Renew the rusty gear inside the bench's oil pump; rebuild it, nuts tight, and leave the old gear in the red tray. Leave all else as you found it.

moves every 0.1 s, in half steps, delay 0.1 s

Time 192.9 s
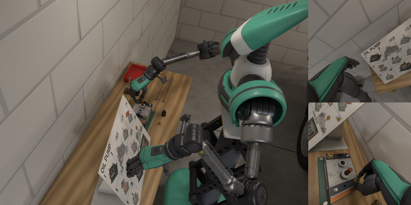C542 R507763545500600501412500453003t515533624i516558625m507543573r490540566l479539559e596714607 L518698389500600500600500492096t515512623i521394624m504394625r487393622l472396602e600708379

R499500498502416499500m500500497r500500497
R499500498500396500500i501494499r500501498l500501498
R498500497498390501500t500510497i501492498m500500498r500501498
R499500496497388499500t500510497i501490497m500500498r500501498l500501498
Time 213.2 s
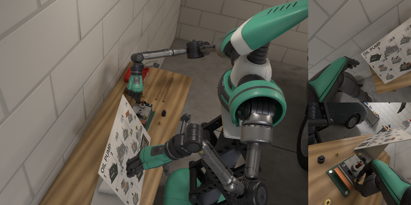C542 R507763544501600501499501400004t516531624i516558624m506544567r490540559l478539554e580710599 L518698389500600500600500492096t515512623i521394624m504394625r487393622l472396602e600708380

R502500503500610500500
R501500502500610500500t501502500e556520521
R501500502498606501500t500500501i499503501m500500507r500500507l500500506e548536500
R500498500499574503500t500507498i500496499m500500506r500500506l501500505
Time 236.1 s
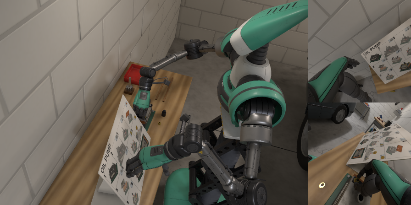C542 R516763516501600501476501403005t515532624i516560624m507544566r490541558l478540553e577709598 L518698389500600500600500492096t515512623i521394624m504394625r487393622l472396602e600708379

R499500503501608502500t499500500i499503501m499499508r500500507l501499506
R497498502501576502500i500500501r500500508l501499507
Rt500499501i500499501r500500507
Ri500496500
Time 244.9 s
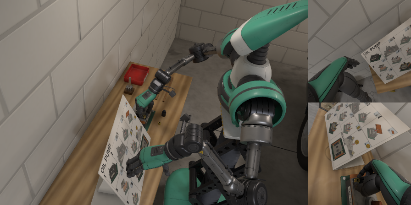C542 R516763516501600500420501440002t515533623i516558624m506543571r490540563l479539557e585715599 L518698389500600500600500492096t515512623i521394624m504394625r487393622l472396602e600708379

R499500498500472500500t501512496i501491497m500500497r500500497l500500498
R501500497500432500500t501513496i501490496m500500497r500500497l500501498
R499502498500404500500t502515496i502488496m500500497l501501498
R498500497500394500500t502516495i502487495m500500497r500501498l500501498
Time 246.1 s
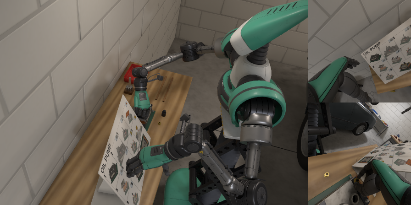C542 R516763515500600500524500403004t516532624i516558624m507544566r490540558l478540553e570709590 L518698389500600500600500492096t515512623i521394624m504394625r487393622l472396602e600708379

R499502503502598499500
R502500503500608500500t500501500
R504500502498608501500i500499500e554526527
R503500501498610501500e552546502
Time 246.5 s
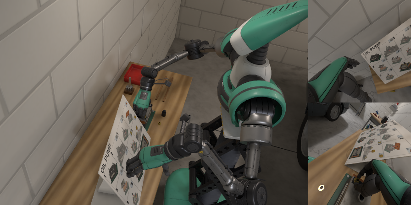C542 R516763516501600501468502405005t516531624i516559624m507544566r490540559l478540553e578710599 L518698389500600500600500492096t515512623i521394624m504394625r487393622l472396602e600708379

R500498500498592501500t500505499i499500500m499499508r500500507l501499506
R498498501501552502500t500506499i500498500m500499506r500500505l501499504
Rt500507499m500500504r500500503
Rm500501499l500500499
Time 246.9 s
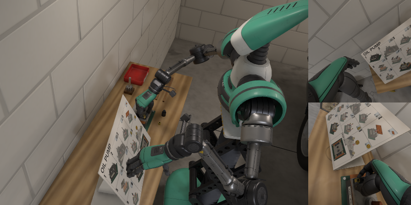C542 R516763516501600500420500439003t515533624i516559624m506543571r490540563l479539557e586717598 L518698389500600500600500492096t515512623i521394624m504394625r487393622l472396602e600708379

R497500499500480500500i500497499r500501498
R499500498500440500500
R499502498500406500500t501507498m500500499
R496502498500392500500t501508498i501496499l500501499
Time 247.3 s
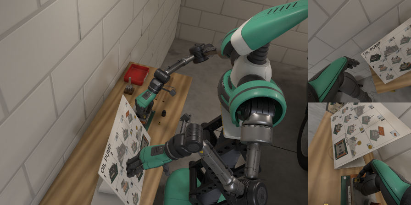C542 R517763516501600501431501427003t515534624i516559624m506544570r490541562l478539557e584715599 L518698389500600500600500492096t515512623i521394624m504394625r487393622l472396602e600708379

R498500497497388499500t500509497i501494498m500500498r499500499
R499500496497388499500t499510497i501493498l500501498
R499500496497406499500t499505498i500496499m500500499r500500499l500500499
R499500496498446501500t499500500i500499500m500500501r501500501l500499501
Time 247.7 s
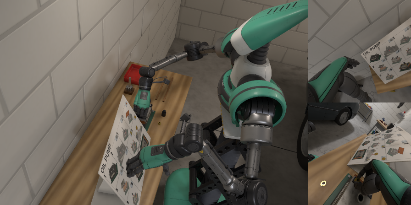C542 R516763516501600501500501400002t516534624i516558624m506544569r490541561l478540555e575710594 L518698389500600500600500492096t515512623i521394624m504394625r487393622l472396602e600708379

R501500497500480500500t500499500i500501500
Rt500499500i500503500r500500501
Ri500502500
hold
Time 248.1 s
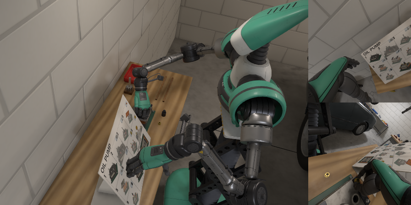C542 R516763515501600501524501403005t517531624i516559624m506544569r491541562l478539556e571710590 L518698389500600500600500492096t515512623i521394624m504394625r487393622l472396602e600708379

Ri500499500
Rt499501500
hold
R500500500500520500500
R498500501500562500500
R498500504500596500500t500502499
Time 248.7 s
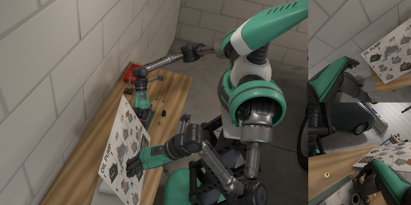C542 R516763515501600501520501402006t516531625i516559624m506544570r490541562l478539556e571710590 L518698389500600500600500492096t515512623i521394624m504394625r487393622l472396602e600708379

R501500504498610501500t500502499
R504500502498610501500e560532526
R503500501500610500500t500502500
R500498500500598500500t500504499m500500504r500499504l501500503
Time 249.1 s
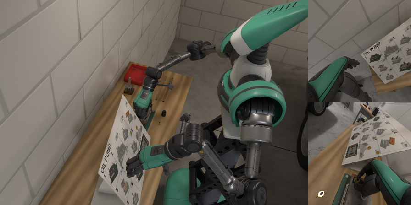C542 R516763516501600501451501413005t516532624i516560624m506544570r490541562l478539556e582713599 L518698389500600500600500492096t515512623i521394624m504394625r487393622l472396602e600708379

R498498501499560503500t500511497i501492498m500500502r500499502l501500501
Rt500510497i500493498m500500499r500500499l501501499
Rt501510497i501493498m500500497
R498500501502486499500t501511497i501492498m500500497r500500497l500500498
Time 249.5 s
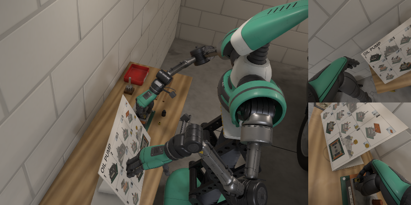C542 R516763516500600500418500443002t515534624i516558624m507544571r490540564l479540557e587719598 L518698389500600500600500492096t515512623i521394624m504394625r487393622l472396602e600708379

R497500499502446499500t501513496i501491497m500500497r500500497l500500498
R499502498500410500500t501514496i502490496m500500497l500500498
R499500498500392500500t501515495i502488495m500500497r500501498l500501498
R499500498500388500500t501516494i502487495m500500497r499501498l500501498
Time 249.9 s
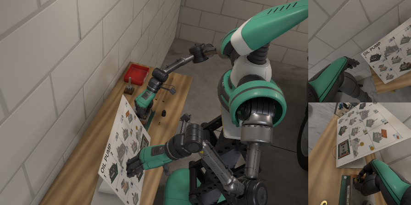C542 R516763516501600501440501420001t516534624i516557624m507544567r490541560l479540555e584715599 L518698389500600500600500492096t515512623i521394624m504394625r487393622l472396602e600708379

R498500497498386501500t501517494i502486495l500501498
R499500496497398499500t501511497i502491497r500500499l500500499
R499500496497438499500t500502499i501498499m500500501r501500501l500500501
R499500498499476498500t499499500i500501500
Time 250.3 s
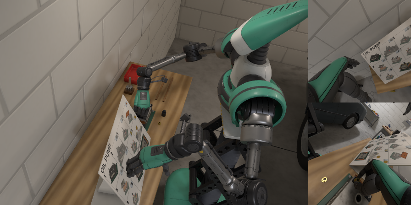C542 R516763516500600501511501401001t517534624i516557624m507544565r490541558l478541552e573711592 L518698389500600500600500492096t515512623i521394624m504394625r487393622l472396602e600708379

R500500500500494500500t499499500i499502500r500500501
R500500500500510500500
R500502500500552500500
R499502503502590499500l500499500
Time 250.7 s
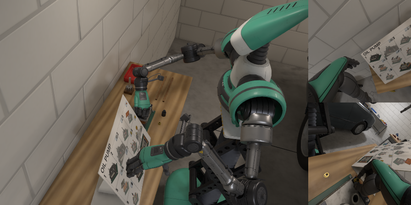C542 R516763515500600500520500402005t517532624i516559624m507544566r490541559l478541554e572711590 L518698389500600500600500492096t515512623i521394624m504394625r487393622l472396602e600708379

R502500503500608500500t499501499
R504498502498610501500
R503498501498610501500i500499500
R500498500498598501500t500502500i500501500m499499508r500499507l501499506
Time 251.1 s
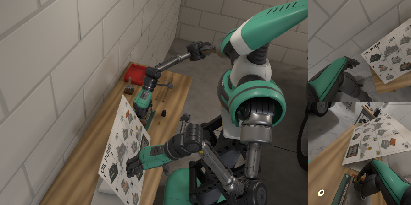C542 R516763516501600501453501412005t515532624i516560624m507544566r490541559l478540554e582713599 L518698389500600500600500492096t515512623i521394624m504394625r487393622l472396602e600708379

R498498501500562500500t501510498i501493498m499499506r500499505l501499504
R498500501t501517495i502487495m500500502r500500501l501500501
Rt502518494i502485495m500500497
R499500498501488502500t502518494r500500497l501501497
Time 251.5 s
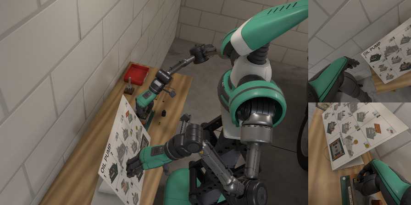C542 R516762516501600500419501442001t515534624i516557624m506543571r490540564l479539558e586717598 L518698389500600500600500492096t515512623i521394624m504394625r487393622l472396602e600708379

R499500498501450502500m500500497r500500497
R499502498500414500500m500500497l500500498
R499502498500396500500m500500497r499500497l500500498
R498502497500392500500m500500497l500500498
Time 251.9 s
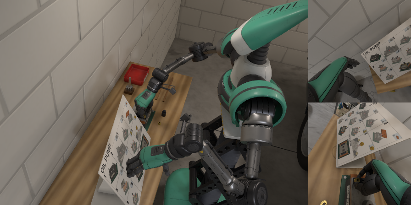C542 R516763516500600501440501420001t515535624i516557624m506543567r491541560l479540554e583713600 L518697389500600500600500492096t515512623i521394624m504394625r487393622l472396602e600708379

R499500496499390498500
R499500496497394499500t501513496i502490496r500501499
R501500497497428499500t500504499i501496499m500500501
Rt499500500i500501500r500500501l500500501
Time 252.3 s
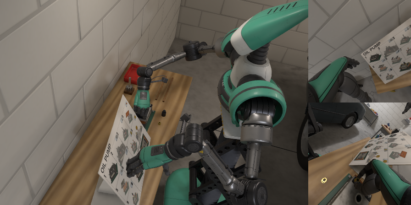C542 R516763515500600501510501401001t516534624i516557624m506543564r490540558l479540553e573710592 L518698389500600500600500492096t515512623i521394624m504394625r487393622l472396602e600708379

R502500499502492499500t499499500i499502500
R502502499500504500500t499499500
R500502500500542500500
R499502503502584499500
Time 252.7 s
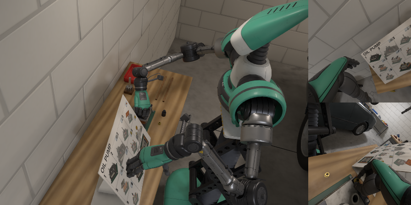C542 R516763515500600500523500403004t516532624i516559624m507544566r490540559l478540553e571709590 L518698389500600500600500492096t515512623i521394624m504394625r487393622l472396602e600708379

R501500504500606500500t500501499
R502498503498608501500
R501498502498606501500i500499500
R500500500500604500500i500503501m500500508r500500507l501499506e535534499
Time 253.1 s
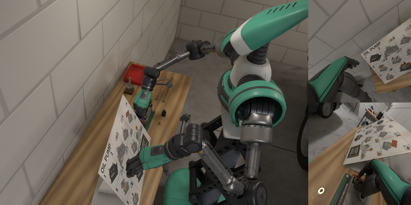C542 R516763516500600501459501409005t515532624i516560624m507544566r490540559l478540554e580711599 L518698389500600500600500492096t515512623i521394624m504394625r487393622l472396602e600708379

R498500501500572500500t500507499i500496499m500500507r500500506l501499505
R500498500501534502500t501515496i502488496m500500503r500501502l501500501
R498498501501506502500t501517495i502485495m500500497r500500497
R499500498500496500500t501516494i502487495r500500497
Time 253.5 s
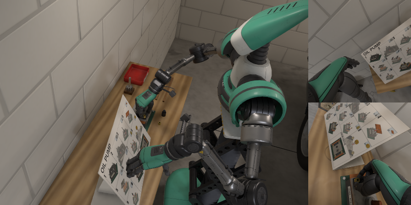C542 R516763516501600500420501440002t515534624i516558624m507543572r490541564l479539558e585716599 L518698389500600500600500492096t515512623i521394624m504394625r487393622l472396602e600708379

R499500498500464500500t502518494i503486495m500500497r500500497l500500498
R499500498500424500500m500500497r500500497l500500498
R499500498500400500500i502486495m500500497l500501498
R498500497500394500500m500500497r500501497l500501498
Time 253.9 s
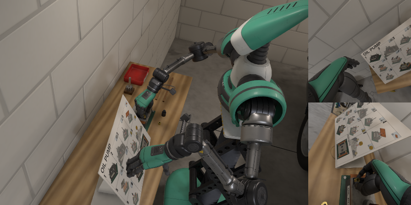C542 R516763516500600501437501422001t515535624i517557624m507543567r490541560l479540555e583713600 L518698389500600500600500492096t515512623i521394624m504394625r487393622l472396602e600708379

R499500496500392500500
R501500497497392499500t501516495i502487495m500500498l500500498
R502500496497420499500t500507498i501494498m500501500r500499500l501500500
R501500497500460500500t499500500i500501500m500500501r500499501l500500501
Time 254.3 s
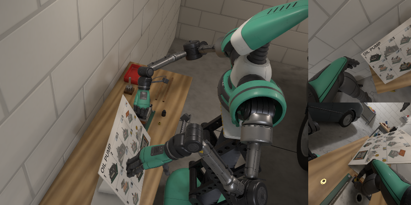C542 R516763516500600501506501400001t516535624i516557624m507543565r490541557l478541552e573709593 L518698389500600500600500492096t515512623i521394624m504394625r487393622l472396602e600708379

Rt500499500
R502500499502498499500i500502500
Rt500499500
Ri500501500
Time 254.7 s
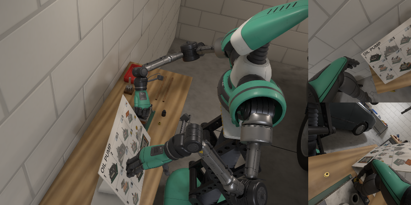C542 R516763515500600500524500403004t516532624i516559624m507543565r490540558l478541553e570709590 L518698389500600500600500492096t515512623i521394624m504394625r487393622l472396602e600708379

R500502500500500500500t500500499
Rt499501499
hold
R501500502500530500500
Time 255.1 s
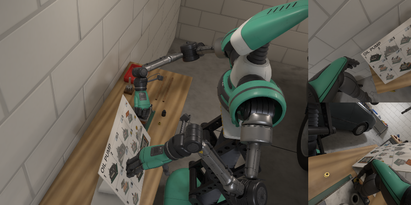C542 R516763515501600500524500403005t516531624i516559624m507543565r490540558l478541553e570709590 L518698389500600500600500492096t515512623i521394624m504394625r487393622l472396602e600708379

R499500503500570500500
R501500504500598500500
R502500503500604500500t500501500
R503500501500606500500
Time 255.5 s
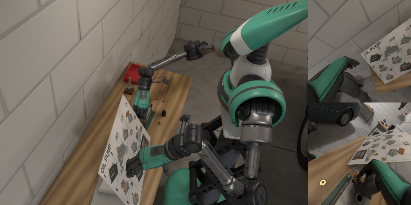C542 R516763516501600501484501401005t515532623i516560624m507543565r490540558l478541553e577710597 L518698389500600500600500492096t515512623i521394624m504394625r487393622l472396602e600708379

R501500502500604500500t500499501i499503501m500500505r500500505l501499505
R498498501499576503500t500503499i500498499m499500508r500500507l501498506
R498498501499536503500t501511497i501490497m499500505r500500504l501499503
Rt502519494i503482494m500501498r500501498l500501498
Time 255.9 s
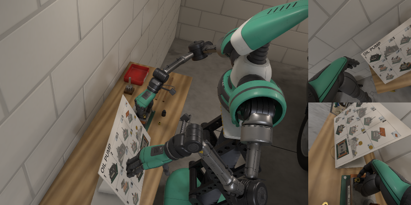C542 R516763516501600500426501432006t515531624i516562625m507543570r490540563l479539557e584713600 L518698389500600500600500492096t515512623i521394624m504394625r487393622l472396602e600708379

R500500500500498500500m500500497r500500497l501500497
R500500500502470499500m500500497r500500497l501500498
R499502498502432499500t502517494i502486494m500500497r500500497l500501498
R501502497500406500500l500500498
